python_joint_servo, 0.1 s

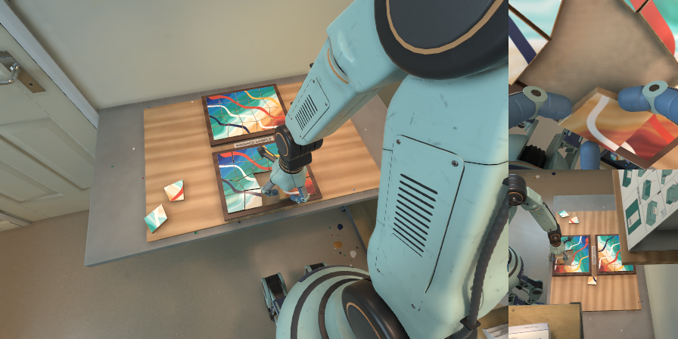R joints -8 17 139 -4 16 96, 294 43 51, 0 0 -100, 10 -99 0, 46, tips 0 -28 135, 30 13 137, -30 14 137. Torso joints 273. Base. Camera 37 195 685, 47 -11 -87, -23 -97 0
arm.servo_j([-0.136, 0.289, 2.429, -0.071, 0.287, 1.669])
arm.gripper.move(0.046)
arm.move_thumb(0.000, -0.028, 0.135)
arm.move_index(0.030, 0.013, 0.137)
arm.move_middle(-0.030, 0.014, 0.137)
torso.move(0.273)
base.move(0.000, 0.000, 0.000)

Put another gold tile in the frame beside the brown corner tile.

arm.servo_j([-0.147, 0.303, 2.429, -0.119, 0.274, 1.742])
arm.gripper.move(0.032)
arm.move_index(0.021, 0.012, 0.134)
arm.move_middle(-0.021, 0.013, 0.134)
